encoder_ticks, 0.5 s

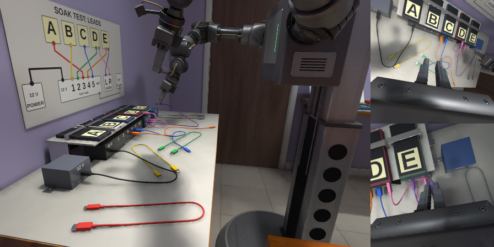R joints 97 20 -116 101 -60 -27 -10, 616 -159 118, 50 -1 -86, -3 -100 0, 8. L joints 119 51 -104 128 -64 0 -6, 505 235 304, 39 -28 -88, 0 -95 31, 16. Torso joints 732. Base. Camera 314 873 321, 15 -95 -29, -99 -16 2
3157,2275,723,3194,1362,1738,1937,8,3403,2623,870,3508,1315,2051,1980,16,732,0,0,2048

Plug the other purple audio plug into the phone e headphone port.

3127,2248,721,3171,1375,1722,1925,0,3403,2624,870,3509,1316,2051,1979,16,732,0,0,2048
